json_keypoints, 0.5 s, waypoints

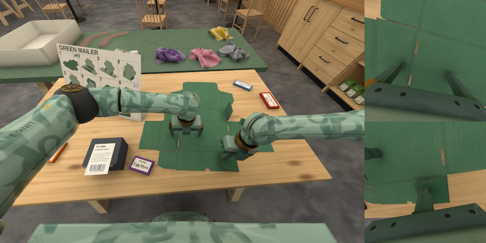R 361 -172 27, 0 23 -97, -2 -97 -23, 0. L 473 -16 15, 9 0 -100, -1 -100 0, 110. Base. Head 0 53. Camera 160 0 531, 60 0 -80, 0 -100 0
{"right": {"points": [361.0, -199.2, 143.4, 360.8, -162.5, 28.8, 360.3, -181.9, 24.3]}, "left": {"points": [463.2, -16.1, 135.0, 472.8, -81.2, 15.5, 474.1, 48.7, 15.4]}, "base": [0.0, 0.0, 0.000], "head": [-0.001, 0.932]}

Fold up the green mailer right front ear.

{"right": {"points": [361.3, -199.8, 138.0, 361.1, -162.8, 23.4, 360.7, -182.2, 18.9]}, "left": {"points": [463.3, -15.3, 123.6, 472.9, -80.3, 4.0, 474.5, 49.7, 4.1]}, "base": [0.0, 0.1, 0.000], "head": [-0.003, 0.930]}
